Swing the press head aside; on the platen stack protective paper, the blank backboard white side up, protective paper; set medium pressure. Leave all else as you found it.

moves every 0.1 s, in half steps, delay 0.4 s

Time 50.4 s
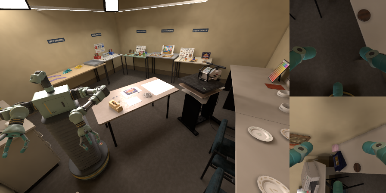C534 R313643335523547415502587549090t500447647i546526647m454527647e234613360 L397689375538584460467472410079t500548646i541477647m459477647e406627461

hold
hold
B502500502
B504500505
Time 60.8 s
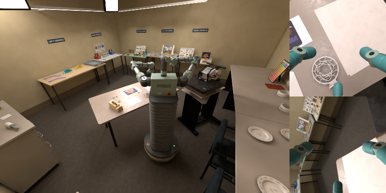C534 R609644670535547581468587463090t500447647i546526647m454527647e656614601 L518690690495583555582472550079t500548646i541477647m459477647e458628629

R498544496e499556503 L499544498e503552501
R498548494e499558503 L498548496e503556503
R498550496e500560504 L499552498e503558503
R501548497e500558504 L499550498e503556503
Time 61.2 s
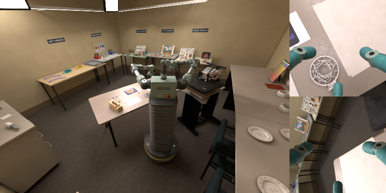C534 R609654670535547581468587463090t500447647i546526647m454527647e656624602 L518699690495584555582472550079t500548646i541477647m459477647e458638629

R501546497e500554504 L499546498e503552503
R501542497e499550503 L501542497e503548503
R498534496e498548501 L500534496e503544501
R498520496e498538501 L500520496e504534500
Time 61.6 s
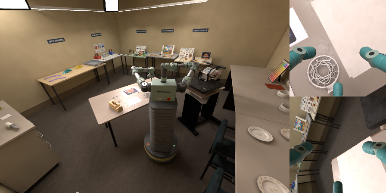C534 R609664670535547581468587463090t500447647i546526647m454527647e656633602 L518710690495583555582472550079t500548646i541477647m459477647e458647629

hold
hold
hold
L499500498
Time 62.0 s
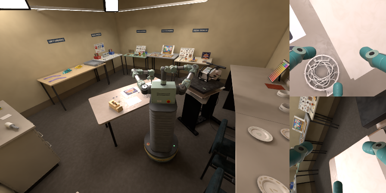C534 R609671670535547581468587463090t500447647i546526647m454527647e656642602 L518717690495583555582472550079t500548646i541477647m459477647e458656629

hold
hold
B501495499
B501483497
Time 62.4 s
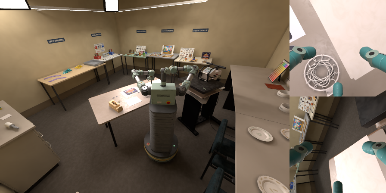C534 R609673670535547581468587463090t500447647i546526647m454527647e656644601 L518719690495583555582472550079t500548646i541477647m459477647e458657629

B502471495
B502467494
B502475495
hold
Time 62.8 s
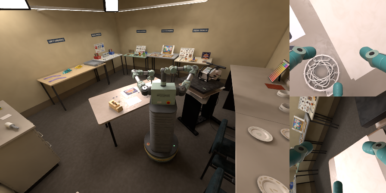C534 R609673670535547581468587463090t500447647i546526647m454527647e656644601 L519719690495583555582472550079t500548646i541477647m459477647e458658629

hold
hold
hold
hold
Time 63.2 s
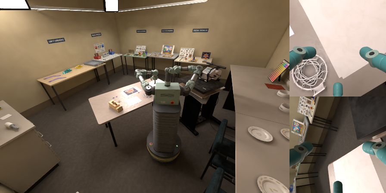C534 R626674668536547581467587464090t500447647i546526647m454527647e669644599 L535719690495583555583473549079t500548646i541477647m459477647e472657630

hold
hold
hold
hold
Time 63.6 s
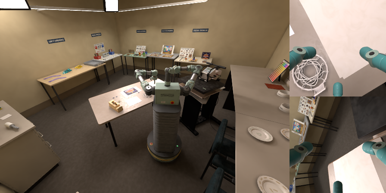C534 R621673669536547581468588464090t500447647i546526647m454527647e668643600 L531720690496584555582471549079t500548646i541477647m459477647e471658629

hold
hold
hold
R515500509501500497500
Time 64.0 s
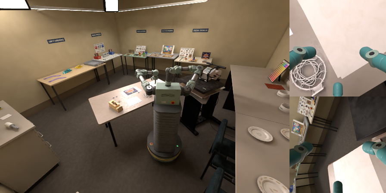C534 R625674668536547581467587464090t500447647i546526647m454527647e669644599 L534719690496583555583472549079t500548646i541477647m459477647e472658630

R530500525503502497500
R553504550503504492500
R571504573504504490500
R587508590505504487500
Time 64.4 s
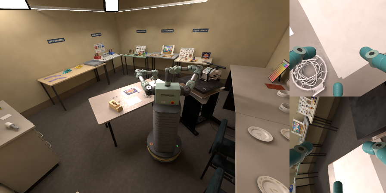C534 R623673668536547581467587464090t500447647i546526647m454527647e669644599 L533719690496583555583472549079t500548646i541477647m459477647e472658630

R596508597507506486500
R600508597508506484500
R600506597508506484500
R600508595508504484500
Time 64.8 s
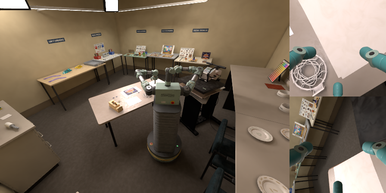C534 R631674676539544581470589465090t500447647i546526647m454527647e672650600 L533719690496583555583472549079t500548646i541477647m459477647e472658630

R600510591507504486500
R602516579506506489500
R603520568506506493500
R604526555505508496500
